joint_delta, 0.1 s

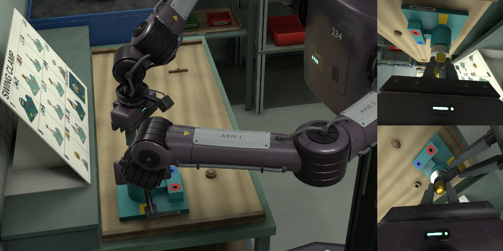R joints 124 -2 -136 69 -56 48 -149, 582 -32 167, -1 0 -100, 76 65 0, 28. L joints 86 26 -86 58 -69 42 28, 595 28 145, -15 -75 -64, 98 -20 0, 22. Torso joints 726. Base. Camera 832 1047 1010, -26 -77 -58, -94 35 -3

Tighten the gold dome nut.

R488507523490465486591472 L500499500499500500500500 B500500500
